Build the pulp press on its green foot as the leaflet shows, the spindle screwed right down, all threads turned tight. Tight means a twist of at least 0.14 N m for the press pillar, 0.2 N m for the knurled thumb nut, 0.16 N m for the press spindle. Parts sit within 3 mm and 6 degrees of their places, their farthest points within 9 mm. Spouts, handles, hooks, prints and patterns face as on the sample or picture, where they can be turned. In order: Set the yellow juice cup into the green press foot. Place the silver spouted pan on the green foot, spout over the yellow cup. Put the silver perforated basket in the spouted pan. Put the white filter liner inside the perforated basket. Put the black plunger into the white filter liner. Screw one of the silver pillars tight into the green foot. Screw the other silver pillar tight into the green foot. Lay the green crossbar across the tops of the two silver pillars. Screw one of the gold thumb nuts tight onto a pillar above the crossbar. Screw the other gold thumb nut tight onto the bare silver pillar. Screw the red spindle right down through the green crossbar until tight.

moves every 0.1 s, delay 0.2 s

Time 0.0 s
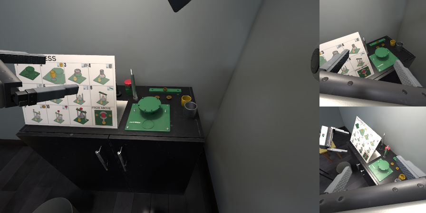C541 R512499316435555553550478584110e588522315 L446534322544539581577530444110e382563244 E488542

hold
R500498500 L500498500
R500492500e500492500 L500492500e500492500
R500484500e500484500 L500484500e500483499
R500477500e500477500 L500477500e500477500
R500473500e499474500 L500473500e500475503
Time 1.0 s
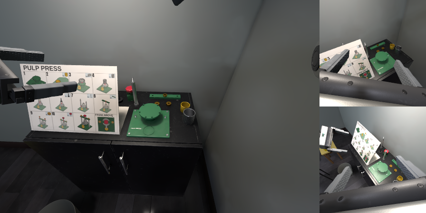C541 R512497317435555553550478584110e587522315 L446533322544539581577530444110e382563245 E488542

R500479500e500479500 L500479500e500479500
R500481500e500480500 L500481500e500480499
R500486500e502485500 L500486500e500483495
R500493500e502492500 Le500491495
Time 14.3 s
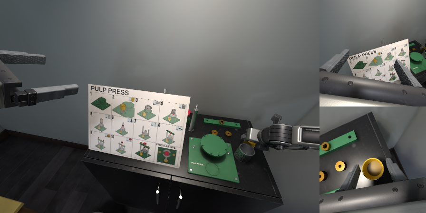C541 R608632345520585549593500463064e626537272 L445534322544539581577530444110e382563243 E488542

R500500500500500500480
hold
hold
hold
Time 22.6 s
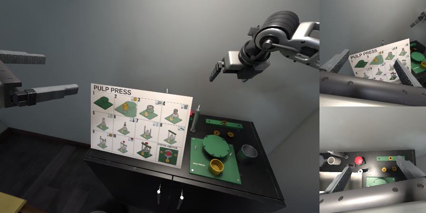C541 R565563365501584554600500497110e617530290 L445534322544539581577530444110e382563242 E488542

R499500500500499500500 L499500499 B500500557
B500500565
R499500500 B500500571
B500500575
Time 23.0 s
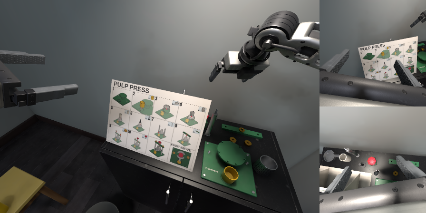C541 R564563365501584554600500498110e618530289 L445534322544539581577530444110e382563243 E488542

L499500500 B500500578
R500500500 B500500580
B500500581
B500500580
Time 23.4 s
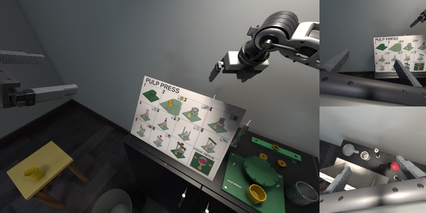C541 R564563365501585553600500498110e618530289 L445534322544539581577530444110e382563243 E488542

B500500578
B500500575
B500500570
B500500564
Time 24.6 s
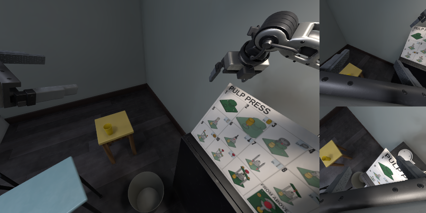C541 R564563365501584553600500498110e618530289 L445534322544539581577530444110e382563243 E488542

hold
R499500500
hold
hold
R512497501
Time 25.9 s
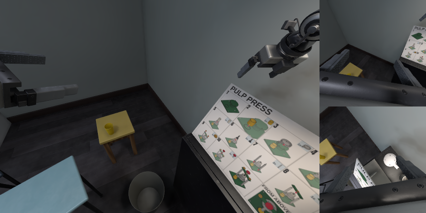C541 R593561367499587550600501502110e624530277 L445534322544539581577530444110e382563243 E488542

R524545502498498499500
R515551501498498499500
R511552500498499500500
R508553500498499500500
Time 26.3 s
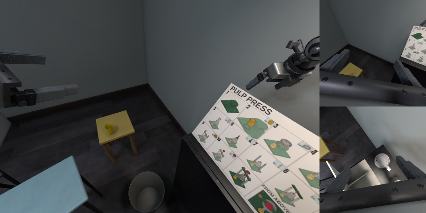C541 R606577369498588547600500504110e626531273 L445534322544539581577530444110e382563243 E488542

R507552500498498500500
R507551500498498500500
R507549500498499499500
R506545500498499499500
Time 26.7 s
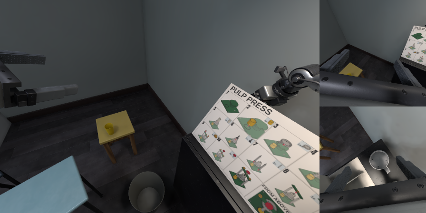C541 R610600368497590544600501507110e625534275 L445534322544539581577530444110e382563243 E488542

R505540500498499500500e494506512
R505533500499499500500
R504526501500499500500
R503522499499499500500
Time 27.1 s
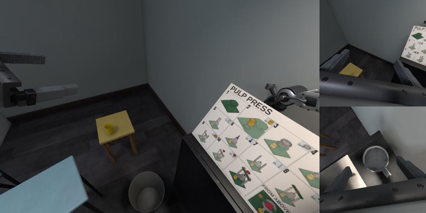C541 R612617368496591541600500508110e622538280 L445534322544539581577530444110e382563243 E488542

R503516500
R501509500
hold
hold
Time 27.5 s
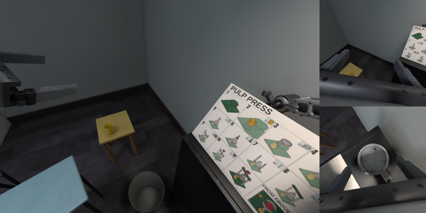C541 R614627369496591541600500509110e620540284 L445534322544539581577530444110e382562243 E488542

hold
R500507504
R500514507499500499500
R499518508
R499516507500500500500
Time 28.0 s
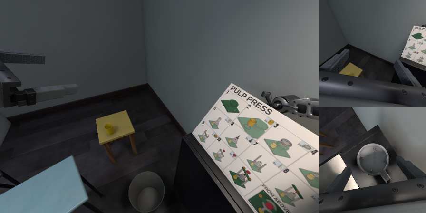C541 R614628369496591541600500509110e620541285 L445534322544539581577530444110e382563244 E488542

R499512506
R500509504
hold
hold
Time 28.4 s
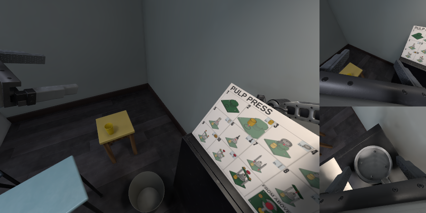C541 R613634372496592540600500509110e616546289 L445534322544539581577530444110e382563243 E488542

R500500500
hold
R500500500500500500475
hold
hold
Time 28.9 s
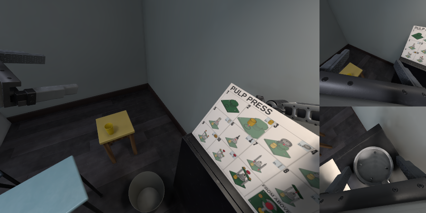C541 R613636373496591540600500509110e615546290 L445534322544539581577530444110e382563243 E488542

hold
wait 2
R500490500
R500477500500501500500
R500462499500505500500
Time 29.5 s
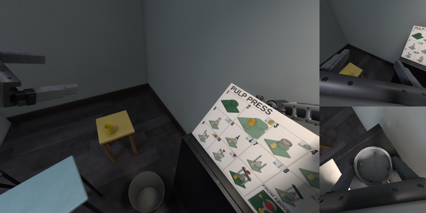C541 R613636373496591540600500509091e615546290 L445534322544539581577530444110e382563243 E488542

R499452497500509500500
R499446497500511500500
R498445496500512500500
R498445496500512500500
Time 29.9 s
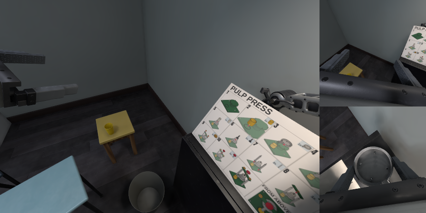C541 R613622372499592540600500503091e619540285 L445534322544539581577530444110e382563243 E488542

R498445496500512500500
R498445496500513500500
R498445496500513500500
R498445495500512501500
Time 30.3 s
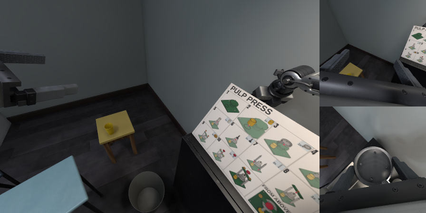C541 R613599370507592540599499485091e623534279 L445534322544539581577530444110e382563243 E488542

R497445494500512501500
R495446491500512500500
R491450487500511500500
R486463479500511500500
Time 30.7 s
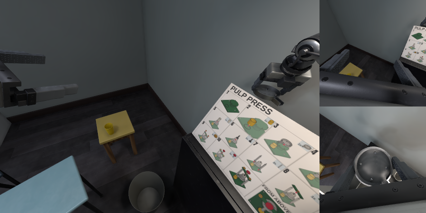C541 R612578368512592538595500469091e624531278 L445534322544539581577530444110e382563243 E488542

R482478473500510500500
R482493471500508500500
R484503474500507500500
R487508479500506500500
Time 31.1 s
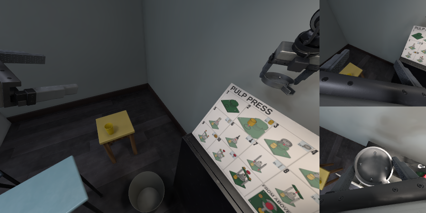C541 R607559359520591535587500451091e624529277 L445534322544539581577530444110e382563243 E488542

R490510485499504500500
R494507492499502500500
R498502497
hold
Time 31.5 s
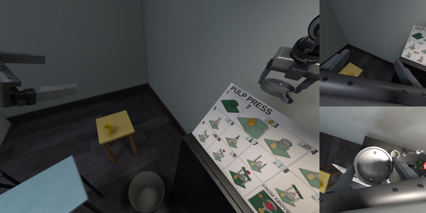C541 R601562350523591534583500444091e626530273 L445534322544539581577530444110e382563243 E488542

hold
B500500499
B500500493
B500500482
B500500468
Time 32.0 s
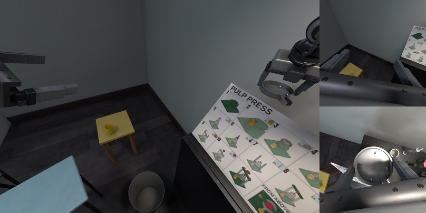C541 R601563349523591533582500443091e626530272 L445534322544539581577530444110e382563243 E488542

R501500499 L501500500 B500500456
B500500445
R501499499 L501500500 B500500436
B500500430
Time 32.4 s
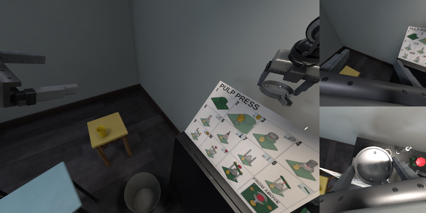C541 R601563349523591533582500443091e626530272 L446534322544539581577530444110e382563243 E488542

R501499499 B500500426
B500500423
L500500500 B500500424
R499499500500501500500 B500500427
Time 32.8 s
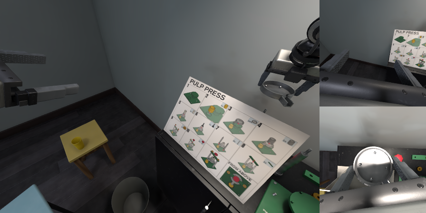C541 R601563349523592533582500443091e627530268 L446534322544539581577530444110e383563247 E488542

R499499500 B500500433
R499499500500500500500 B500500440
B500500450
B500500462
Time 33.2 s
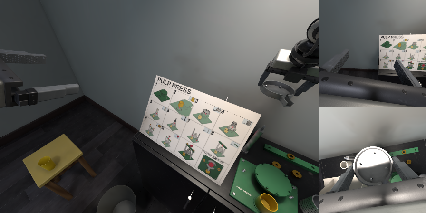C541 R601563349523592533582500443091e626530272 L446534323544539581577530444110e382563244 E488542

R499499500 L499500499 B500500474
B500500487
R498499501 L498500499
hold
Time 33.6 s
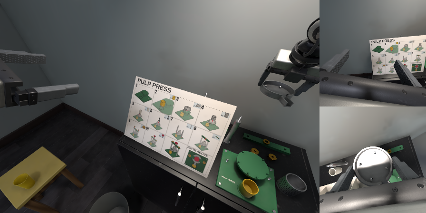C541 R601563349523592533582500443091e626530272 L446534322544539581577530444110e382563244 E488542

hold
hold
R498508493500502500500
R495518486500504500500
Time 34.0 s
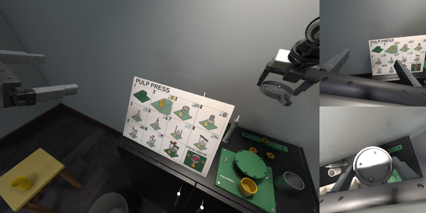C541 R601563349523592533582500443091e626530272 L445534322544539581577530444110e382563243 E488542

R493529478500505500500
R491536472500507500500
R490541468500508500500
R489543468500508500500
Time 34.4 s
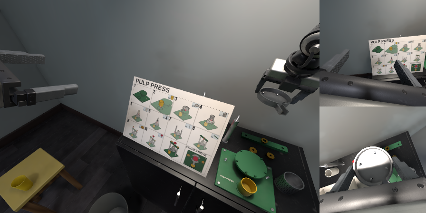C541 R599570344525591532579500439091e627530269 L445534322544539581577530444110e382563243 E488542

R489543467500509500500
R489543467500509500500
R489541469500508500500
R490539471500508501500
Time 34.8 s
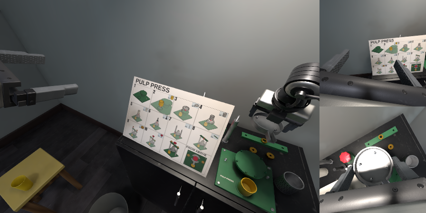C541 R595586332528591529572500431091e628530263 L445534322544539581577530444110e382563243 E488542

R491534475500507501500
R493529479499505500500
R496525486499503500500
R497522492500502500500
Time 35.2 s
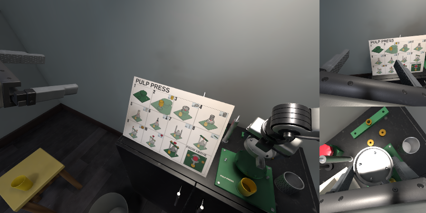C541 R590606318532591526562501422091e628531264 L445534322544539581577530444110e382563243 E488542

R499516496
R499510499
R500505500
hold
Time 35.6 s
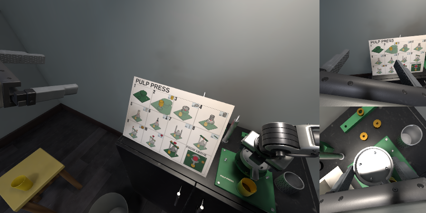C541 R589615314533591525560500420091e627533268 L445534322544539581577530444110e382563243 E488542

hold
hold
E492501
E469504
E435508
